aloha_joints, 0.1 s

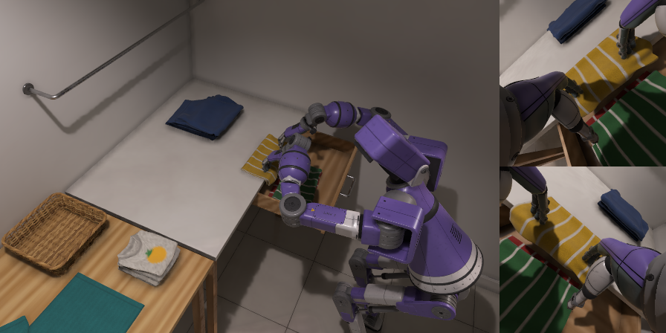R joints 115 51 -72 97 70 -75 32, 603 -201 844, -13 -2 -99, 96 24 -13, 90, tips 15 -6 124, 21 99 125, 4 99 125, -13 100 122. L joints 115 15 -72 90 52 -92 67, 587 -37 844, -13 -2 -99, -99 4 13, 90, tips 15 6 124, 21 -99 126, 4 -99 126, -13 -100 122. Torso joints 267. Base. Camera 122 1119 2032, 34 -64 -69, -86 -51 5
[2.008, 0.254, -1.265, 1.573, 0.900, -1.610, 1.162, 0.94, 0.015, 0.006, 0.124, 0.021, -0.099, 0.126, 0.004, -0.099, 0.126, -0.013, -0.100, 0.122, 2.010, 0.886, -1.253, 1.694, 1.220, -1.303, 0.552, 0.93, 0.015, -0.006, 0.124, 0.021, 0.099, 0.125, 0.004, 0.099, 0.125, -0.013, 0.100, 0.122, 0.267, 0.000, 0.000, 0.000]

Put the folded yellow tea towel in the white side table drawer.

[2.002, 0.263, -1.275, 1.599, 0.873, -1.605, 1.178, 0.93, 0.015, 0.005, 0.124, 0.021, -0.099, 0.126, 0.003, -0.099, 0.126, -0.013, -0.100, 0.122, 1.996, 0.902, -1.253, 1.723, 1.191, -1.277, 0.569, 0.93, 0.015, -0.006, 0.124, 0.021, 0.099, 0.125, 0.004, 0.100, 0.125, -0.013, 0.099, 0.121, 0.266, 0.000, 0.000, 0.000]
